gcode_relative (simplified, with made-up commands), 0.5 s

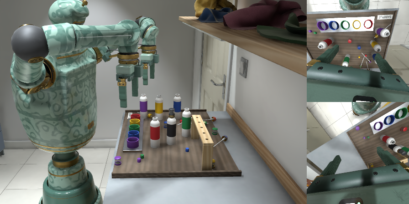R 419 -224 277, 0 0 -100, 0 100 0, 110. L 391 133 253, 0 0 -100, 0 100 0, 110. Base. Camera 715 -1080 570, -23 92 -32, 97 24 0

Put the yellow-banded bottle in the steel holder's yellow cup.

T1 G91 G1 X-0.4 Y0.0 Z-1.5
T2 G91 G1 X-0.1 Y0.7 Z-39.0
